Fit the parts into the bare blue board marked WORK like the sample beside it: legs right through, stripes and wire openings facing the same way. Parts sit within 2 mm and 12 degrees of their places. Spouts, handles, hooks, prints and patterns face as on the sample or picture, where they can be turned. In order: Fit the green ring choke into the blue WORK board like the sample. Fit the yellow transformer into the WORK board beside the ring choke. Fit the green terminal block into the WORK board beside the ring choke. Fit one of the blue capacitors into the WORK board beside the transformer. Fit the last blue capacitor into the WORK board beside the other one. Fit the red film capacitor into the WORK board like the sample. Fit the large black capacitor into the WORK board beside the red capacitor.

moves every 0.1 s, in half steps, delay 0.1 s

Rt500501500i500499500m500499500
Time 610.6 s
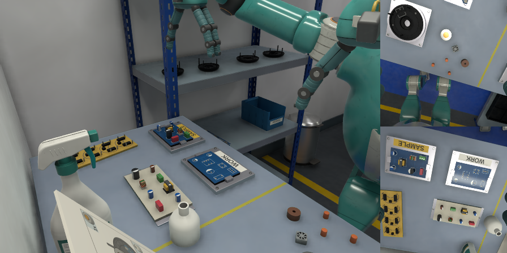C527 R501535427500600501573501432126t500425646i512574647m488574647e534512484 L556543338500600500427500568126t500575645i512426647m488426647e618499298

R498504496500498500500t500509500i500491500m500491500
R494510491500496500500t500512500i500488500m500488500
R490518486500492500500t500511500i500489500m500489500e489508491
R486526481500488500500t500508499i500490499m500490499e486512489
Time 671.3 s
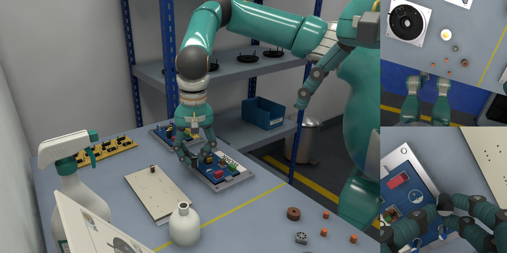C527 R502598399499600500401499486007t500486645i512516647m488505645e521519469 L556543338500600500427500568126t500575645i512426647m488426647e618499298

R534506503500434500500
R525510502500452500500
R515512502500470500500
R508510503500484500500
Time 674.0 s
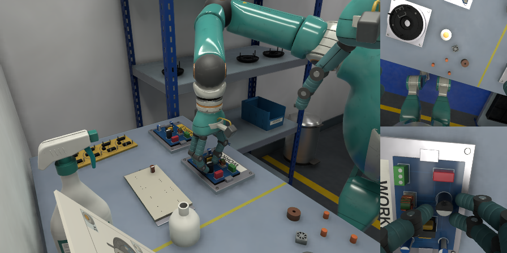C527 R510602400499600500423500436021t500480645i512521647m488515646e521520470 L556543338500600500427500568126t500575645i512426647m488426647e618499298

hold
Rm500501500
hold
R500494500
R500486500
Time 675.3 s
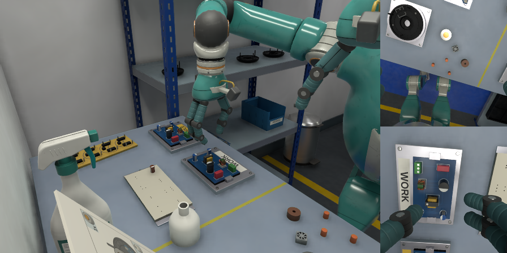C527 R511579399499600500423499436045t500468645i512530647m488530646e523521473 L556543338500600500427500568126t500575645i512426647m488426647e618499298

R507444493
R506456494
R505468496
R503478495
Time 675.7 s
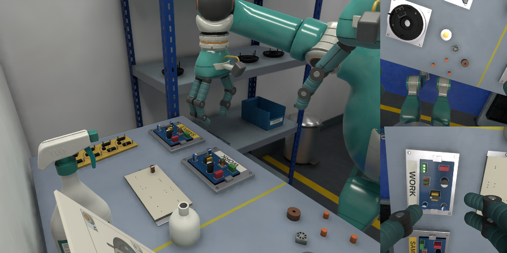C527 R513567398499600500423499436045t500468645i512530647m488530646e523519471 L556543338500600500427500568126t500575645i512426647m488426647e618499298

R502488497
hold
hold
hold
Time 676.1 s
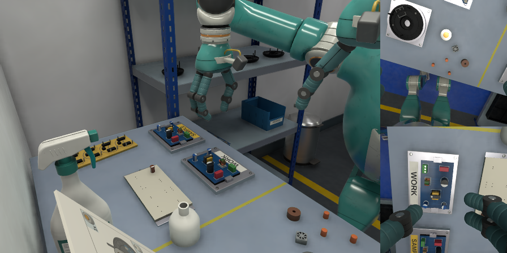C527 R513565398499600500423499436045t500468645i512530647m488530646e522518470 L556543338500600500427500568126t500575645i512426647m488426647e618499298

hold
hold
hold
hold
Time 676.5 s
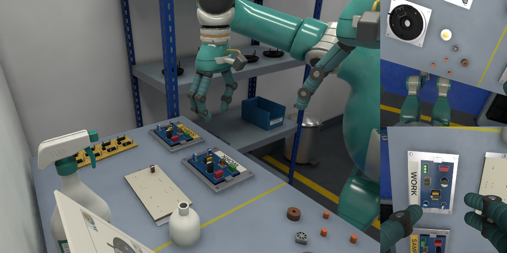C527 R513565398499600500423500436045t500468645i512530647m488530646e522518470 L556543338500600500427500568126t500575645i512426647m488426647e618499298

hold
hold
hold
hold
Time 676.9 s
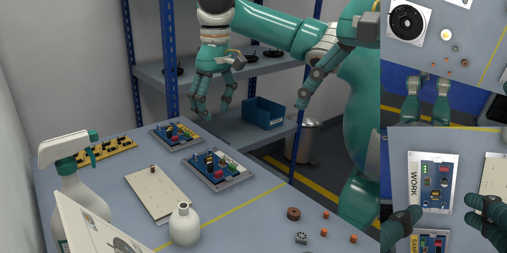C527 R513565398499600500423500436045t500468645i512530647m488530646e522518470 L556543338500600500427500568126t500575645i512426647m488426647e618499298

done
